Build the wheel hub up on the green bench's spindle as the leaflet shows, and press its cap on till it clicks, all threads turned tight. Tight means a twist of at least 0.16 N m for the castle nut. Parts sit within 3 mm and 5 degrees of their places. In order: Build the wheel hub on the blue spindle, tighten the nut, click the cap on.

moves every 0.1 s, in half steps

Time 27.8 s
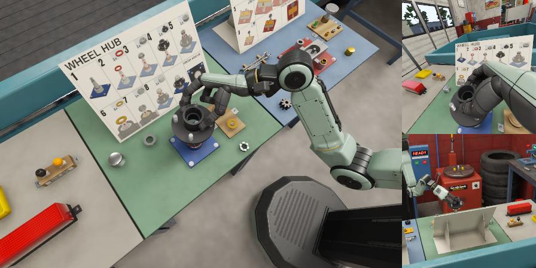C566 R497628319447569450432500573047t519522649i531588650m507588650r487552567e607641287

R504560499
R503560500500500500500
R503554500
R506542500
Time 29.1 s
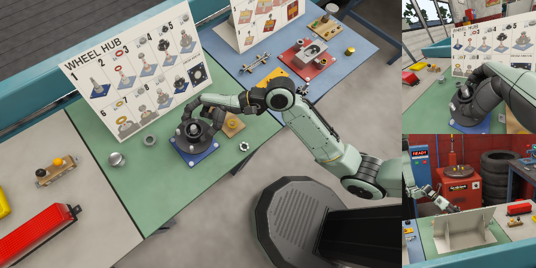C566 R497648319448570451432500573053t519519648i531591650m507591651r487552567e615644282

Rt500493500i500508499m500508499r500498506
Rt500492500i500512499m501511499r500497508
Ri500508500r500497508
Rt501498500i500503500m501503500r500499506
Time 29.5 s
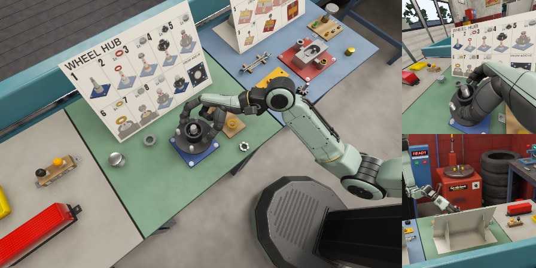C566 R497648319448570451432501573072t519511648i531603650m508602650r487548576e615644282

Ri500498500r500500504
Ri500498500r500500503
hold
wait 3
R497502500
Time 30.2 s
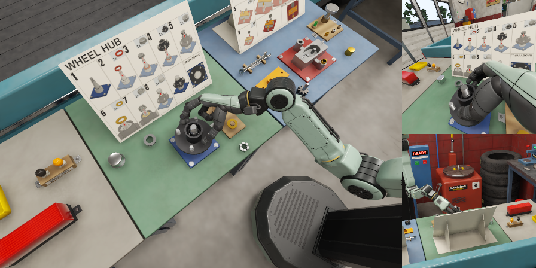C566 R497648319448570451432501573070t520511648i531601650m508601650r487548580e615644282

R496502501
hold
hold
hold
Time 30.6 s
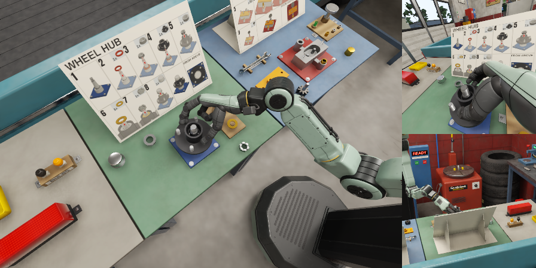C566 R497648319448570451432501573070t520511648i531601650m508601650r487548580e615644282

R491476492
R479456484502498499500
R464454488502494499500
R456464495503490497500
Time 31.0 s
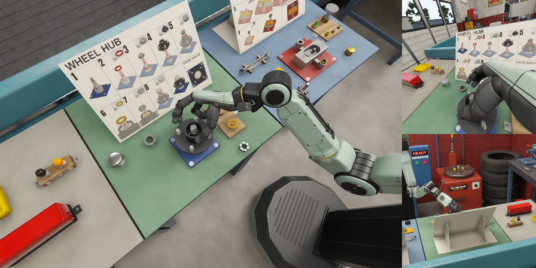C566 R491640317450570450430500571070t520511648i531601650m508601650r487548580e610642284

R470480499
hold
hold
R503498500
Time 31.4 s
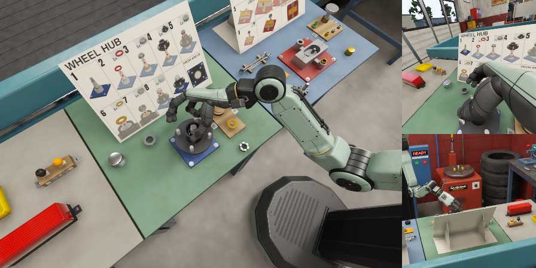C566 R489639317451571449428500570070t520511648i531601650m508601650r487548580e605640286

hold
hold
R498502501
hold
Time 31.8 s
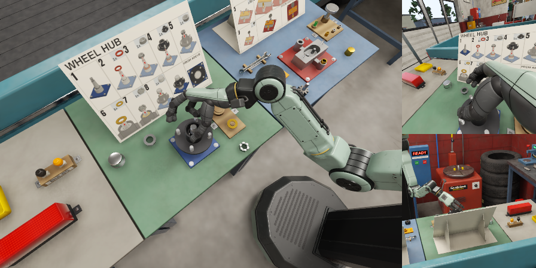C566 R488639317451571449428500570070t520511648i531601650m508601650r487548580e605640286

hold
hold
Rt500498501i499504501m499494498
Rt500490501i496512501m498475487
Rt500482500i493519500m498460467
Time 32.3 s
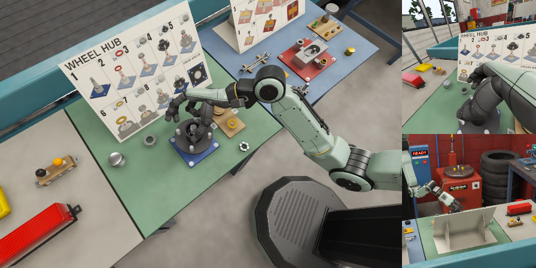C566 R488639317451571449428500570072t520505649i528609651m507584642r487548580e605640286

Rt500480498i492518498m500461451
Rt500485498i495512498m499477460
Rm501491474
Ri497502499m502498490
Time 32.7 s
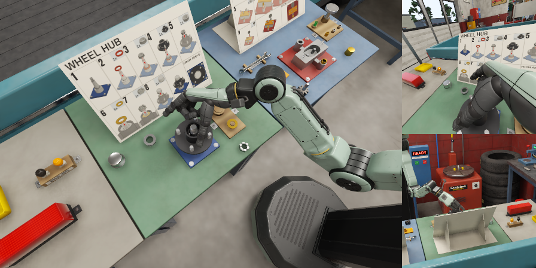C566 R488639317451571449428500570083t519487647i522625649m507552594r487548580e605640286

Rm501500494
R496500501t500506501i498499500
R468500506500496500500t500510501i499498500
R437502512502494499500t500512501i499495501
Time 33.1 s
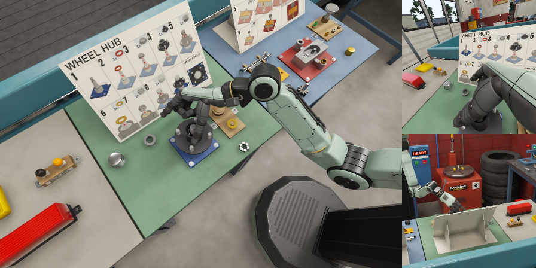C566 R484639318452571449427500568072t520494649i520619650m508553590r487548580e603639287

R419510521503490497500t500511500i500493500
R415520527506488498500t500511500i500493499
R424532528506488498500t500511500
R437544527504490499500t500511500i500495499
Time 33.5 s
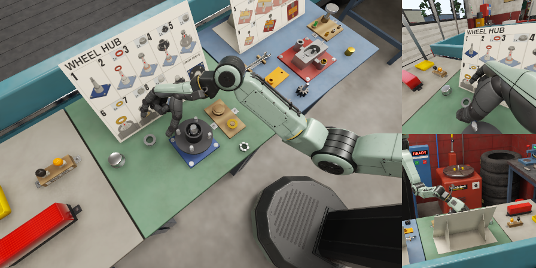C566 R467645323459574446421501561054t520508649i520609650m508553590r487548580e589629295

R453558524504490499500t500511500i500493500
R467572520506488498500t500509500i500490500
R483574514506490498500t500503500i500489500
R498566507504494499500t500502500i500495500
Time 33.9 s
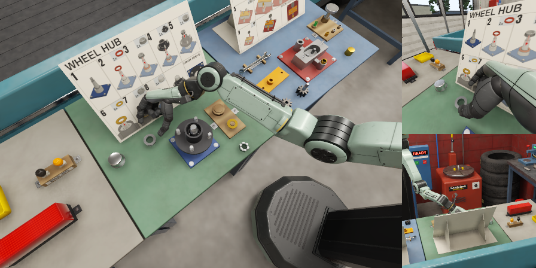C566 R461660327466576445416501554039t520517649i520598650m508553590r487548580e581621300

R504544502t500501500i500496500
R504518502t500502500i500496500
R503502500t500514498i501484498m500500497r500501497
Rt500501500i500498500m499500500r500501500
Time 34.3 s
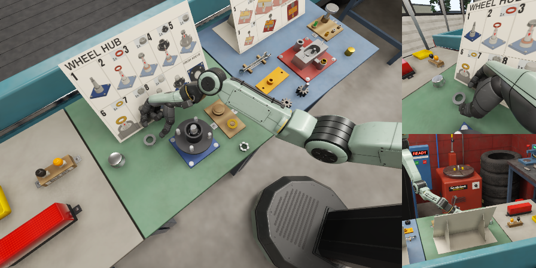C566 R461664327466577446415500553027t520524648i520588649m508553588r487549578e582621300

Rm500500501r500500501
Ri499507501
hold
hold
hold
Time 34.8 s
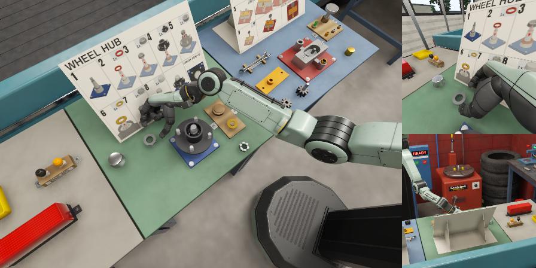C566 R461664327466577446416500554035t520519649i520594650m508553590r487548580e582621300

R490514482
R482528466500498500500t500503500i500498500
R480532467t500506500i500495500
R485526479i500495500
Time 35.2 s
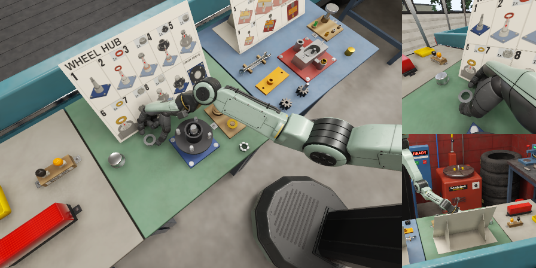C566 R458670322466577445415500553030t520523649i520591650m508553590r487548580e580621298

R494514490t500504500i500495500
R500504497t500504500i500494500
hold
Rt499504500i500494500
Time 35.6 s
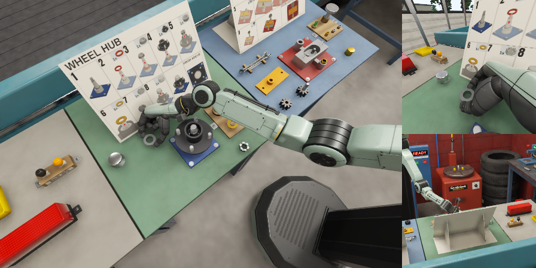C566 R458671321466577445415500553023t520527649i520585650m508553590r487548580e579620298

Rt499499500i500497500
Rt500506499i501493499m500500498r500500499
Rt501514497i502486497m500499496r500500496
Rt502520495i503481495
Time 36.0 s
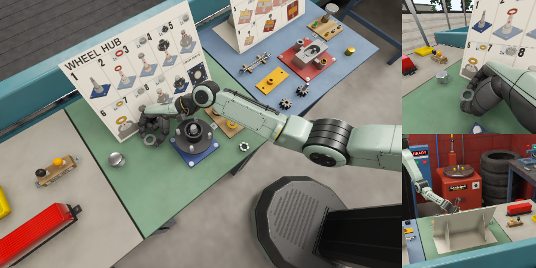C566 R457671321466577445415500553021t519528649i520583650m508552587r487548577e579620298

Rm500500496r500500496
Rt502520496i503480495m500500496r500500497
R500494500m500500496r500500497
R503472500500502500500m500500496r500500497
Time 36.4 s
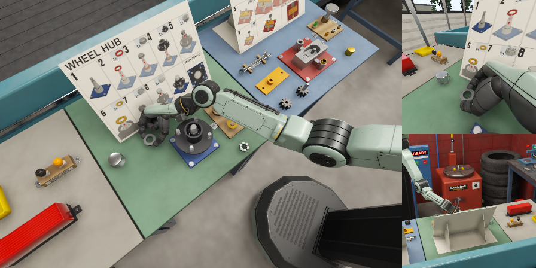C566 R458670321466577445415500553020t520529649i520583650m508552582r487548573e579620298

R507446499499504498500m500500496r500501497
R517436499500510500500
R527438498500516500500m500500496r500501497
R534442497500518500500
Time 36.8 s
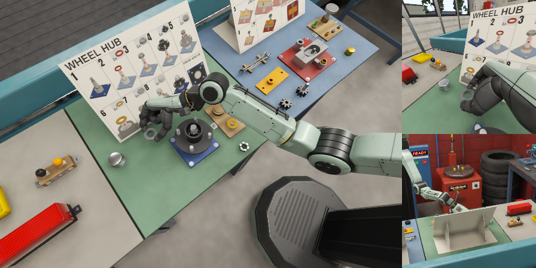C566 R462656321461577449421500561020t520529649i520583650m508552578r487550570e585626294

R540438498500518500500m500501498r500501497
R548438498499518498500
R556438498499520498500m500502499r500502499
R564438496500522500500
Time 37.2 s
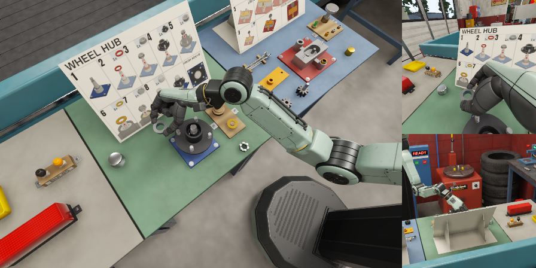C566 R473643320453577456432500573021t520529649i520583650m508554576r487551568e593633289

R573440493500524500500
R583450490499528498500
R588466489499528498500
R580488490499522498500
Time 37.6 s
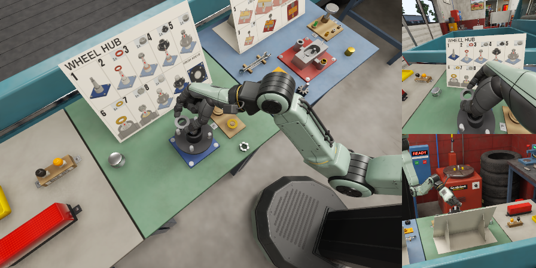C566 R491633319444576467449499586021t520529649i520583650m508554576r487552568e603640283

R562502492499516498500
R530506495
hold
R498502501
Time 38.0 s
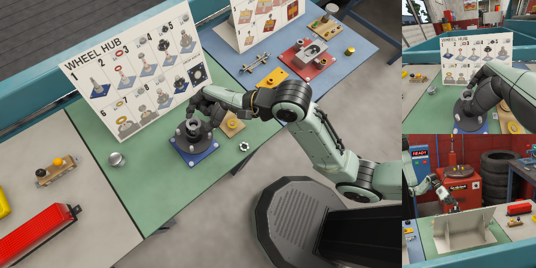C566 R497634318443577470453500588021t520529649i520583650m508554576r487552568e609643279

hold
Rt503520495
hold
R500504500
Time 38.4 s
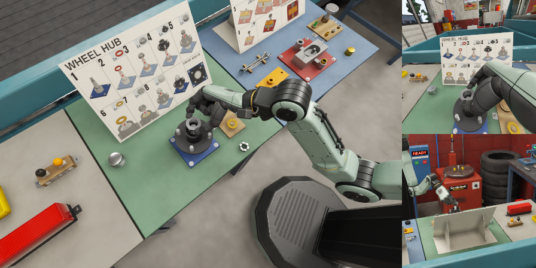C566 R497634318443577469453500588021t520529649i520583650m508554576r487552568e609643279

R500510500
R500514500
R500514500
R500518500
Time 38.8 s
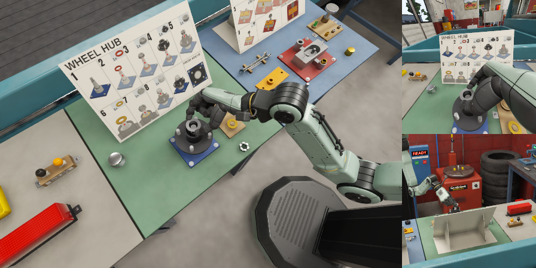C566 R497637318444577469453500588021t520529649i520583650m508554576r487552568e610643279

R500522500t502518496i502482496
R501524502t501508498i501492498
R503524500t500499500i501500500
R502516499i500501500
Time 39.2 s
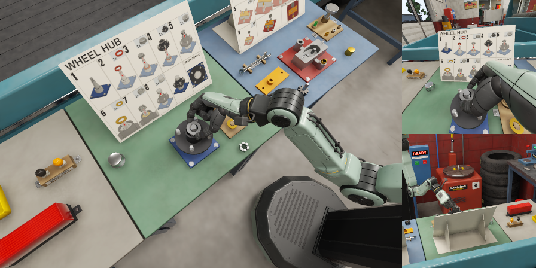C566 R497642318444577469453501588023t520527649i520584650m508554576r487552568e613644278

hold
Rt501500500i499501500
Rt501499500i500502500
Rt500495500i500506500m500499502r500499502
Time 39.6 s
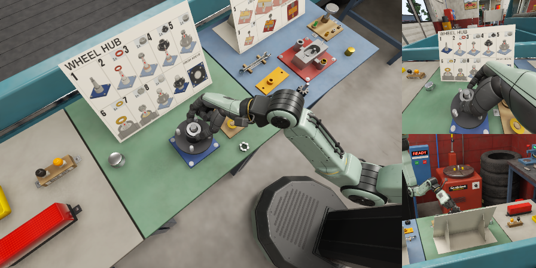C566 R497642318443577469453500588025t521526649i520585650m508554576r487552568e613645277

Rt500491500i500511500m500499506r500498506
Rt499493500i499511499m500500507r500497508
Ri499505500m500500507r500498508
R501500502i500499500m500500507r500499506
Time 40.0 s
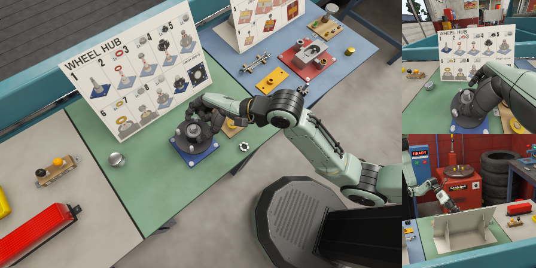C566 R497642318444577469453500588037t520518649i519596650m508553584r487549577e613645277

R524498513498502504500i500498500m500499506
R556496529496504508500t499502500i500499500m500499505r500500502
R579504538495504510500t500503500i500497500
R590518545493504514500t500504500i500496500m500500501
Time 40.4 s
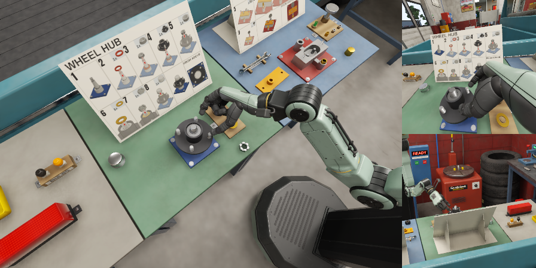C566 R510643325438572469455500589033t520520649i519593650m508552590r487549580e622647276

R589538543493504514500t500500499i500499500
R583550543493506514500t500501500i500498500
R579558541493506514500i500499500
R576564538495506512500i500499500
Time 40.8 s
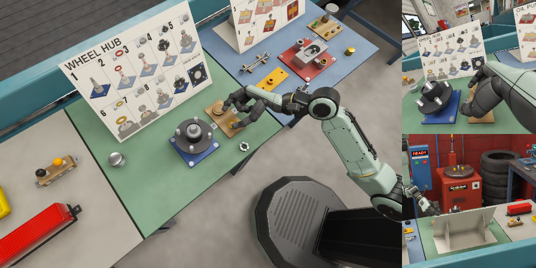C566 R528654334430563468458500591031t519521649i519591650m508552590r487549580e637650268

R570560533495504510500
R557548528495504507500
R534530519
R512514505500502500500
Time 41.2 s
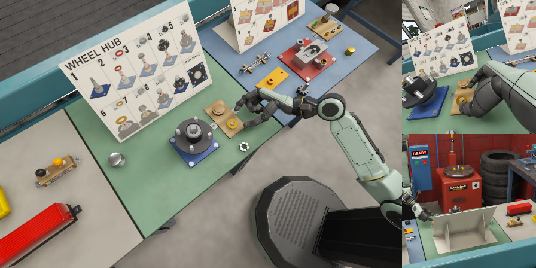C566 R539662339426559468461501592031t519522649i519591650m508552590r487549580e643650261

hold
hold
R481514493
R464530486t500502500i500498500
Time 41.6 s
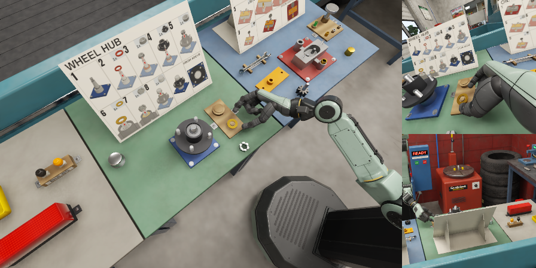C566 R536665338426559468461501592031t520522649i519591650m508552590r487549580e643650261

R465532483t500505500i500495500
R474526488i500495500
R486516493t500505500i500495500
Rt500505500i501495500
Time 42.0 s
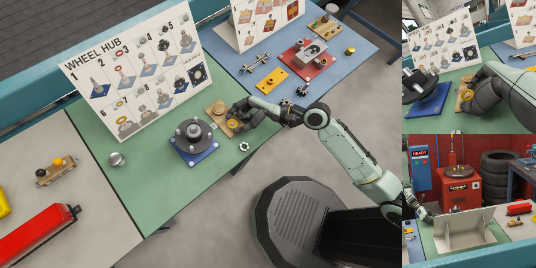C566 R531670336426559468461501592023t520527649i520585650m508552590r487549580e643650262

Ri501495500
Rt500505500i501495500
Rt500501500i500499500
Rt500506498i500494498m500500499r500500499
Rt501512497i501488497m500499496r500500496
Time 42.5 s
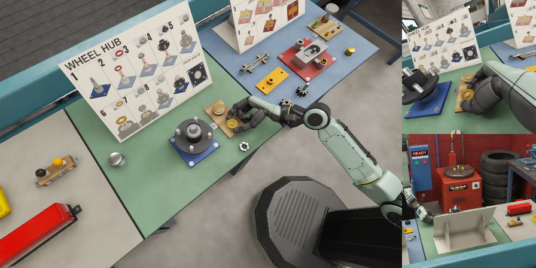C566 R531670336426559468461500592019t520529649i520582650m508552590r487549580e643650262

Rt501516496i502485496
Rm500500496r500500496
Rm500500496r500500497
R500496500m500500496r500500497
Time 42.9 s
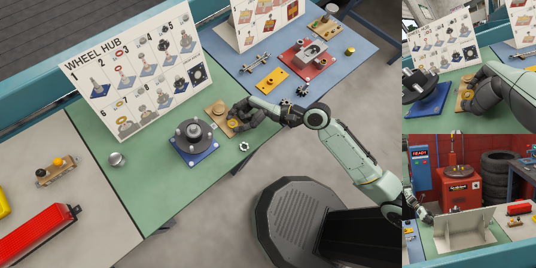C566 R531670336426559468461501592017t519531648i520581650m508552584r487549575e643650262

R497474500m500500496r500500497
R492450496m500500496r500501497
R480432488502498499500
R465424480m500500496r500501497
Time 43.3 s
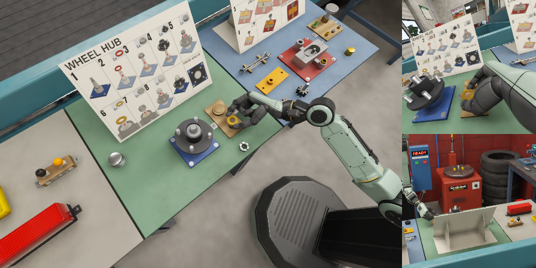C566 R529660335426560468461500592017t519531648i520581650m508552579r487549571e641650264

R452424475
R444430471
R439436468m500502499r499501498
R433442465
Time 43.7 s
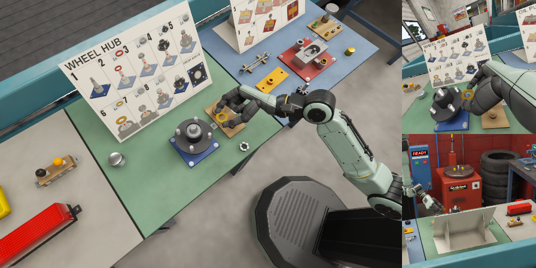C566 R517644328427560468461500592017t519531648i520581650m508553576r487550568e634649270

R427454463
R424468462
R432486466
R448500473
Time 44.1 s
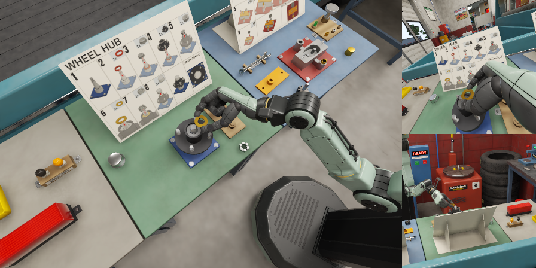C566 R501637320427560468460500592018t519531648i520581650m508554576r486551567e623647274

R471502485
hold
hold
hold
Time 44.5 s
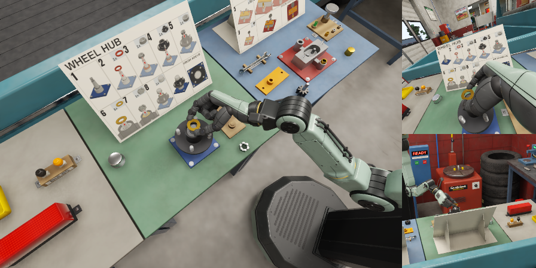C566 R497637318427560468460500592018t519531648i520581650m508554576r486551567e621647274

R500506500500500497500
R499512498499500496500
R499514498
R500514500t501511498i501489498r500501500
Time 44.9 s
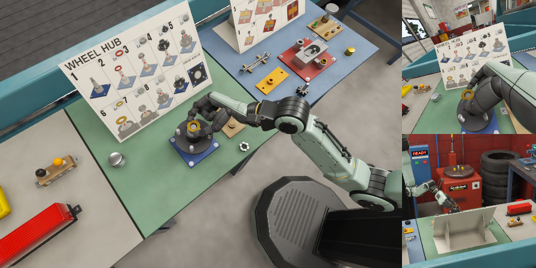C566 R497639318428561468460501592018t519531648i520581650m508554576r486551567e621647274

R501516502t500504499i500496499
R500518500t500499500i500501500r500499500
R500512500r500499500
R502506499t500499500i500501500
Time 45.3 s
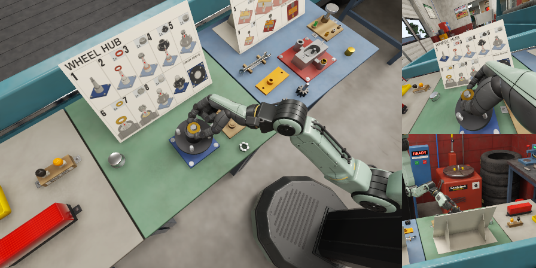C566 R497642318427561468460501592020t519529649i520582650m508554576r486551567e622647274

hold
R500506500500500497500t500498500i499503500
Rt500493500i499508500m500499504r500499504
Rt501492500i499511500m500500507r501499506
